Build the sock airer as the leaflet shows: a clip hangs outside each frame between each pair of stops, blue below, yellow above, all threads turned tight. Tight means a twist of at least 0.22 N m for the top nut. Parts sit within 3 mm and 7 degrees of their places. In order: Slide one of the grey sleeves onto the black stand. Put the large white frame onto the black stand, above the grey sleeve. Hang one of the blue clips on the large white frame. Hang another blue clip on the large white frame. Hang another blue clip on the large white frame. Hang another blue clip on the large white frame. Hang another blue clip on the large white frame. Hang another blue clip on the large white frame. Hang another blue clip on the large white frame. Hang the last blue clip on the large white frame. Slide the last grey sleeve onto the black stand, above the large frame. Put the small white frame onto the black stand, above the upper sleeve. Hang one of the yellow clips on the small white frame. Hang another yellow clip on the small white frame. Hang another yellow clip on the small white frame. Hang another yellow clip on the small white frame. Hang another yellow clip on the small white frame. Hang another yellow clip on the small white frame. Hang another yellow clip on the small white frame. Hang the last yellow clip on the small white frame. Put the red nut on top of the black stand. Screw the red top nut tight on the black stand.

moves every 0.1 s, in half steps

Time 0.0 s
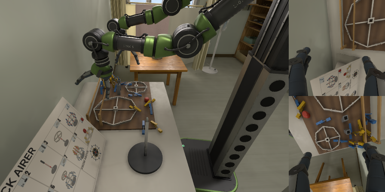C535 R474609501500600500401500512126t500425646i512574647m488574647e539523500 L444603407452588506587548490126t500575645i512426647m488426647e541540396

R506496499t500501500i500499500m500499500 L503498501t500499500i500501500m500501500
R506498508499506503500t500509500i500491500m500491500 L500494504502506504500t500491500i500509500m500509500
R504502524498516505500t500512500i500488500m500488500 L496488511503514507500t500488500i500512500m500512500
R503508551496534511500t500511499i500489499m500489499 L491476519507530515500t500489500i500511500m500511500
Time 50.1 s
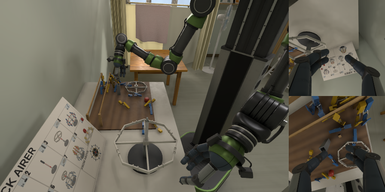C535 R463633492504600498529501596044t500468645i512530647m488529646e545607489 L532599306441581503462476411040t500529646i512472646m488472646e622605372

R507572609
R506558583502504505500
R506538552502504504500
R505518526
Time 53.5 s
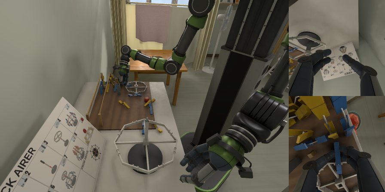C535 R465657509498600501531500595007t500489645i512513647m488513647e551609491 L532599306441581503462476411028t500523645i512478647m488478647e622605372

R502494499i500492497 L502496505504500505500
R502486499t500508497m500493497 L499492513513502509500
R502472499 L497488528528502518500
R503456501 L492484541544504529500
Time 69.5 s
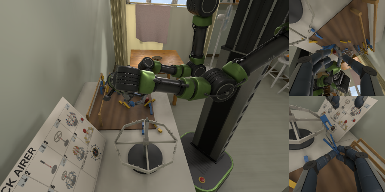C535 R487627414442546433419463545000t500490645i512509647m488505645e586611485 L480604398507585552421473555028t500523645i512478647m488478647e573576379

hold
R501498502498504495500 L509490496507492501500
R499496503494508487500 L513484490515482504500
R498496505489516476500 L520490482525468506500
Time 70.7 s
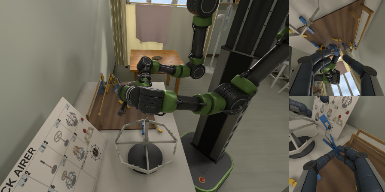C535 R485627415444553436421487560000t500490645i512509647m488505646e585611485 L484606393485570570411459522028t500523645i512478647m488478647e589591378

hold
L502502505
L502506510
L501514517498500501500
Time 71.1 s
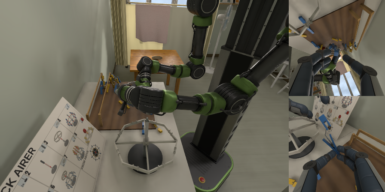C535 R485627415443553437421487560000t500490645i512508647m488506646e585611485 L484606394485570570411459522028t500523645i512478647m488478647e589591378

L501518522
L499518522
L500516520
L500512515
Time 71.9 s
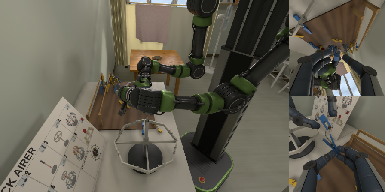C535 R485627415443553437421487560000t500490645i512509647m488506646e585611485 L483611399484570569411459522028t500523645i512478647m488478647e590592381

hold
Lt500496500i500505500m500505500
Lt500495500i500506500m500506500
Lt500495500i500506500m500506500
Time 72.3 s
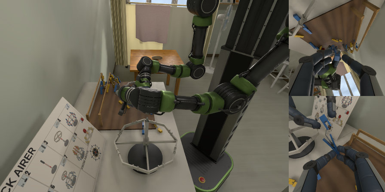C535 R485627415443553437421487560000t500490645i512509646m488505645e585611485 L483611399484570569411459522022t500520645i512481647m488481647e590592381

Lt500495500i500506500m500506500
Lt500495500i500506500m500506500
Lt500495500i500506500m500506500
Lt500495500i500506500m500506500
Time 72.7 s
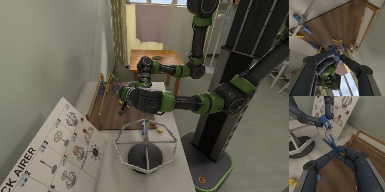C535 R485627415443553437421487560000t500490645i512509646m488505645e585611485 L483611399484570569411459522010t500514646i512488647m488487647e590592381

Lt500499500i500506500m500502500
Lt500499499i500502499m500503499
Lt500495498i500503498m500505498
Lt500491496i500505497m500507497
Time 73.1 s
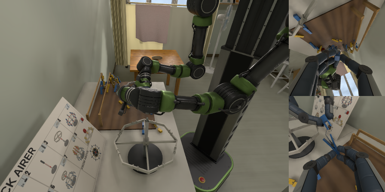C535 R485627415443553437421487560000t500490645i512509646m488505645e585611485 L483611399484570569411459522008t500514646i512490647m488489647e590592381

Lt500492497i500504498
hold
hold
Rt500503499i500494498
Rt500499500i500499500
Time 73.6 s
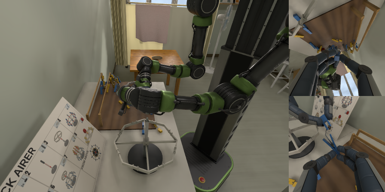C535 R485627415443553437421487560000t500490645i512509647m488505645e585611485 L483611399484570569411459522006t500513645i512490647m488489647e590592381

Rt500498500i500501500m500502500
Rt500497500i500503500m500503500 Li500505498
Rt500497500i500504499m500505500 Lt500493497
Rt500492500i500508499m500510500
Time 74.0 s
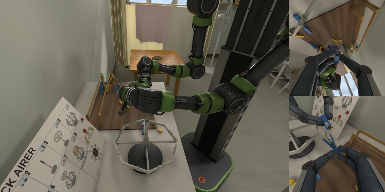C535 R485627415443553437421487560006t500487645i512512647m488508645e585611485 L483611399484570569411459522006t500513645i512491646m488489647e590592381

Rt500491500i500509500m500512501 Lm500507497
Rm500510501
hold
Rm500503501
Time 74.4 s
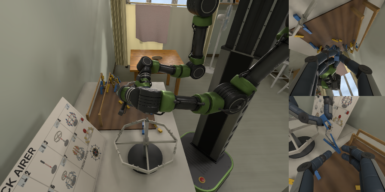C535 R485627415443553437421487560025t500478645i512520647m488520646e585611485 L483611399484570569411459522006t500513645i512491646m488489647e590592381

R506496504
R513490509
R520482524m500501500
R526476539500502500500 L503498501
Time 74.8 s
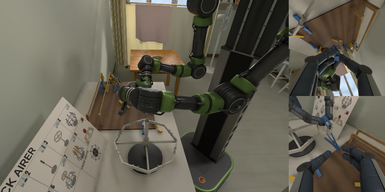C535 R487625418443553437421487560026t500478645i512521647m488521647e587611485 L483611399484570569411459522006t500513645i512491646m488489647e590592381

R523480562500506500500 L508492494498500501500
R513496586500512500500 L520480482496502502500
R494512608500518500500 L541462460492502501500
R481528625499522498500 L562442437486502502500
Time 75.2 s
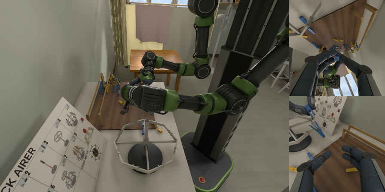C535 R488625433439553441425487565026t500478645i512521647m488521647e594610483 L487607395484572567412459524006t500513645i512491646m488489647e591593380

R474536632497526499500 L580430420480500500500
R470540638497528499500 L591426409478500499500t500493498i500505498m500508497
R470540638496528500500 L598430406475500498500t500492498i500506498m500509497
R468540639496528500500 L599436403472502497500
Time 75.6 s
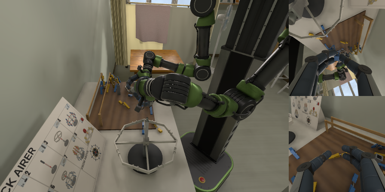C535 R483632457431551449436490576026t500478645i512521647m488521647e594610477 L503595379484581557412462529005t500512645i512491646m488489647e597595376

R468540639496530500500 L603446401470500496500t500492497
R468540639496530500500 L604456400466500493500m500509496
R468540639496530500500 L607476401464498492500
R469540641496530502500 L608498403460496489500i500503499m500510496
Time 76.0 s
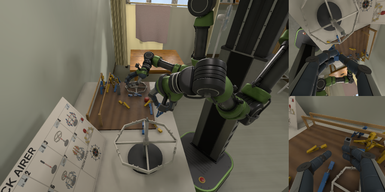C535 R478638478424550458448492585026t500478645i512521647m488521647e587611474 L518589364485590542411470534004t500512645i512493646m488489647e601596370

R467540642495530502500 L603530412457494487500
R467542642495530502500 L592564426455492483500
R468542639495532502500 L575596447457490482500
R469540637495532504500 L557622466461490480500
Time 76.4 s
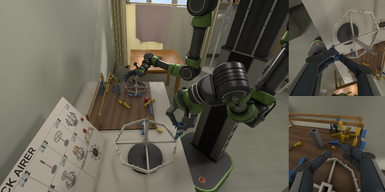C535 R471646505416547472466496594026t500478645i512521647m488521647e577612479 L535601348493599514407488535004t500512645i512493646m488489647e609601372

R473534622495528504500 L535628484468490483500
R478526598497522503500 L514622498476492486500
R487518563499514503500 L500598504483494492500
R494508531 L493566508
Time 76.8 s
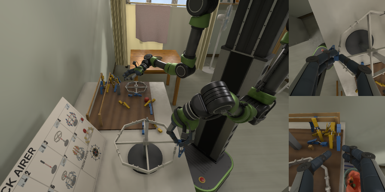C535 R468650521412544481477497597026t500478645i512521647m488521647e570612486 L538619347500600501405499531004t500512645i512493646m488489647e618606381

R499502512500504500500 L492536506
hold
R502498499 Li500501499
hold
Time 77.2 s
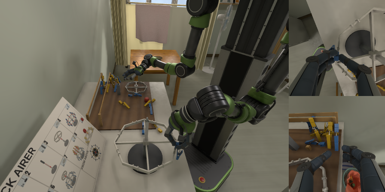C535 R467651522412544482479497598026t500478645i512521647m488521647e569612486 L536624348500600499405500531003t500512645i512493646m488489647e620607382

hold
hold
R497502497i500499500m500499500 L500500500501506497500
R489506494t500504499i500496499m500496499 L497502499501510493500
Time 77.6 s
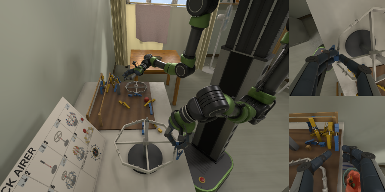C535 R467651522412544482479497598025t500478645i512520647m488521647e569612486 L536624348501600500405501532004t500512645i512493645m488489647e619607382

R474512492503502501500t500500501i500499500m500499500 L496506500502514490500
R465518490t500503499i500497499m500497499 L496510500502514490500
R461520491t500501500i500499500m500499500 L498514501
R466518493t500502500i500498500m500498500 L500518500
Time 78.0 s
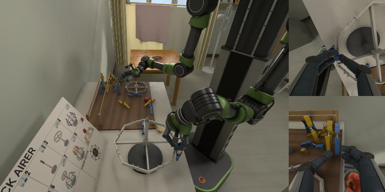C535 R461654520412544483480496598020t500480645i512518646m488518646e567611488 L535626348506600500408505539004t500512645i512493645m488489647e616606380

R476510495t500504499i500497499m500497499 L503520501500502500500
R486506498t500500501i500500501m500500501 L503520501
L503518501
Ri500502501m500501501 L502512499
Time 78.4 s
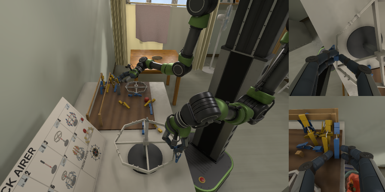C535 R458656520412544483480496598020t500481646i512518647m488518647e565611489 L535630348506600500408506540004t500512645i512493645m488489647e617606381

L502506499i500501500m500511495
hold
hold
hold
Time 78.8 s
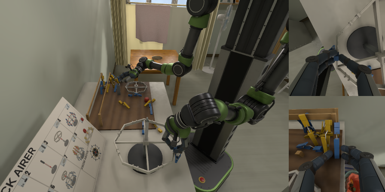C535 R458656520412544483480496598020t500481646i512518647m488518647e565611489 L535630348506600500408505540004t500512645i512493646m488489647e617606381

Rt500506500i500494500m500494500 Lt500496499i500501500m500505498
Lt500499500i500500499m500500501
Rt500506500i500494500m500494500 Lt500502500i500498500m500499500
Rt500506500i500494500m500494500 Lt500503500i500497500m500498500
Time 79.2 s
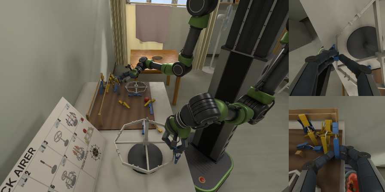C535 R458656520412544483480496598010t500486646i512513647m488513647e565611489 L535630348506600500408505540007t500513645i512492646m488487648e617606381

Rt500501500i500498500m500494500 Lt500504500i500496500m500497499
Rt500504498i500496498m500497498 Lt500508500i500490500m500492499
Rt500507497i500494497m500495497 Lt500508500i500488501m500491499
Rt500509496i500494497m500494497 Lm500494500
